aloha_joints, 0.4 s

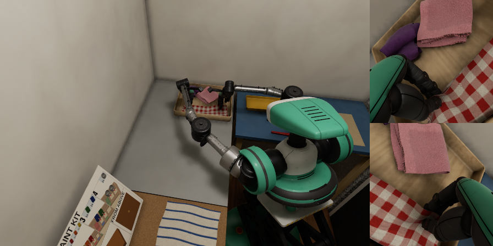R joints 116 4 -93 65 71 -88 85, 646 49 845, -15 8 -99, 90 -39 -17, 0, tips 15 40 124, 25 51 125, 7 51 126, -10 43 56, -22 42 51. L joints 111 25 -85 37 101 -72 -29, 742 223 846, -15 8 -99, -76 63 17, 0, tips 15 -37 124, 21 -51 126, 7 -49 126, -10 -43 56, -22 -42 51. Torso joints 112. Base. Camera -279 659 1861, 63 -25 -73, -37 -93 0
[1.936, 0.439, -1.487, 0.638, 1.766, -1.261, -0.508, 0.00, 0.015, -0.037, 0.124, 0.021, -0.051, 0.126, 0.007, -0.049, 0.126, -0.010, -0.043, 0.056, -0.022, -0.042, 0.051, 2.017, 0.072, -1.625, 1.140, 1.235, -1.527, 1.491, 0.00, 0.015, 0.040, 0.124, 0.025, 0.051, 0.125, 0.007, 0.051, 0.126, -0.010, 0.043, 0.056, -0.022, 0.042, 0.051, 0.112, 0.000, 0.000, 0.000]

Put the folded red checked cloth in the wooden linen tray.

[1.908, 0.352, -1.460, 0.491, 1.775, -1.217, -0.585, 0.00, 0.020, -0.071, 0.107, 0.019, -0.033, 0.117, 0.004, -0.032, 0.115, -0.010, -0.043, 0.056, -0.022, -0.042, 0.051, 1.998, 0.075, -1.649, 1.118, 1.190, -1.489, 1.481, 0.00, 0.020, 0.074, 0.107, 0.019, 0.035, 0.118, 0.004, 0.032, 0.115, -0.010, 0.042, 0.056, -0.021, 0.042, 0.051, 0.112, 0.000, 0.000, 0.000]
